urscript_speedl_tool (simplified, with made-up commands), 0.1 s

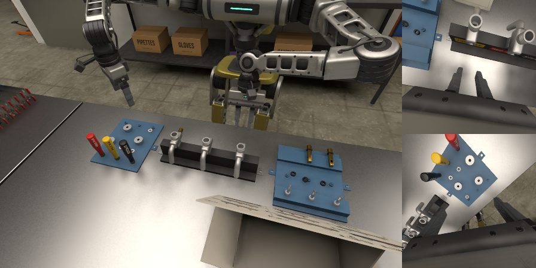R -301 442 617, 0 100 0, -62 0 79, 110. L 102 538 533, -10 94 -33, -96 0 29, 30. Base. Camera 1498, -6 73 68, 100 8 0

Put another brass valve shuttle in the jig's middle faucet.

right: speedl(in_tool([0.000, 0.000, 0.000, 0.00, 0.00, 0.00]), a=5)
right: rq_move(0)
left: speedl(in_tool([-0.028, -0.237, 0.007, 0.00, 0.00, 0.00]), a=5)
left: rq_move(186)
set_base([0.000, 0.000, 0.00])
